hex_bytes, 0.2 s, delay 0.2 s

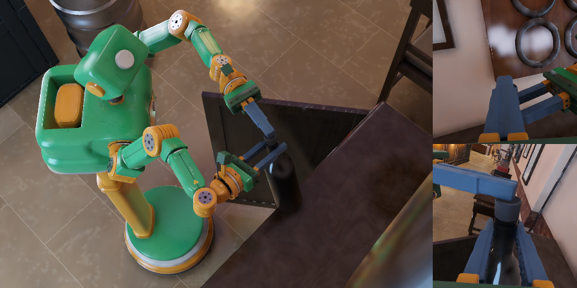R 45 1252 564, 72 17 68, 70 -23 -68, 27. L 28 1198 573, 49 -17 -85, -86 6 -51, 0. Camera 2712, -7 91 41, 100 8 0

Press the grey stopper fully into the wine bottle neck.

7FD805802800800800FFF81C7F47F5800800800FF4
